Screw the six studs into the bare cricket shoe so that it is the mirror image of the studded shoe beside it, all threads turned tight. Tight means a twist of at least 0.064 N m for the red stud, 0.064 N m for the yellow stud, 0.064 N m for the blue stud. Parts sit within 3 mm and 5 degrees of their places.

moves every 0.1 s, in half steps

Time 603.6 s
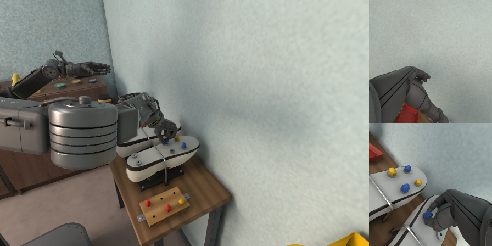C532 R487616402498600499580502560002t510530604i514552605m506537553r492534548l482534544e464548316 L409575476593509464464498407081t513510603i518411604m503411605r489410602l476412586e296608452

R500498496502610496500e508496577
R500498496500592496500t508527487r500501499l500501499e504480579 Le500496502
R498498494498582498500e502468582
R498498494498578500500e498460582 Le502502504
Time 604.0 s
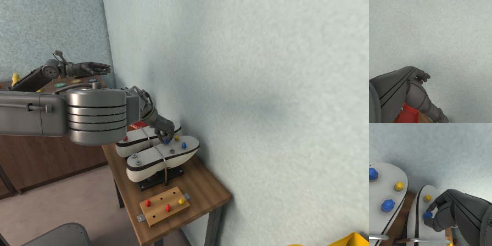C532 R487616402500600501600500508002t509530604i515551605m506537553r492535547l482535543e465546328 L409575476593509464464498407081t513510603i518411604m503411605r489410602l476412586e296607451

R499498492498576500500t511527487i504473486r499501499e491450586
R497498492498576500500e485444591
R497498492498576500500e479442593
R495498490498560500500e478450579
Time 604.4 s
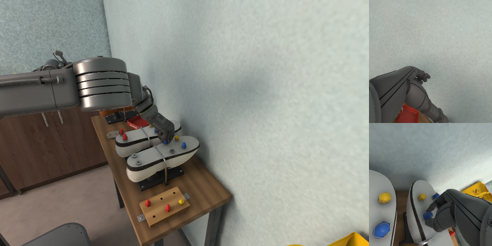C532 R487617403500600501595500468002t506530603i515551605m506537553r491536547l482535543e463538342 L409575476593509464464497407081t513510603i518411604m503411605r489410602l476412586e296608452

R495498490498540500500t513523490i503476489e482464557
R495496490498522500500t508510498i500490497e487478533
R495498490498512500500t503499500i500501500e492490521
Rt503499500i500502500e495494514
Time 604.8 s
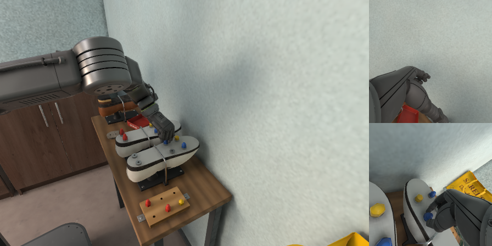C532 R487616403501600500588499452003t504529603i516551605m506537553r491536547l482535543e461533349 L409575476593509464464497407081t513510603i518411604m503411605r489410602l476412586e296607452

R495498490500504502500t503498500i499503500
Rt501498500i499501500
Rt501495500i500504500
Rt503491501i499507500m500499505r500500501l500499501
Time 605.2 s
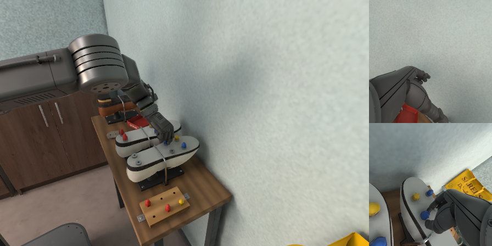C532 R487616401500600500587500450006t506527603i515554605m506537553r491536547l482535543e460532349 L409575475593509464464498407081t513510603i518411604m503411605r489410602l476412586e296607452

Rt505493501i499505500r500498505l500498505
Ri498503500m500500505r500499504l500499504
R496496498t503498500m499500505r500499506
R498480498t502499500m499500505l501499502e496484504
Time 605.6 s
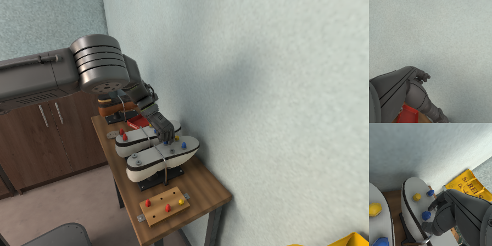C532 R487616402500600500587500450016t511520604i513560605m506537559r491534551l481533547e460532349 L409575476593509464464498407081t513510603i518411604m503411605r489410602l476412586e296607452

R498460496500498500500r500499504l501499502e490460501
R508440475500480500500r500500502l501499502e493440465
R518432443500456500500e501440410
R531446408500430500500l500500501e510464348
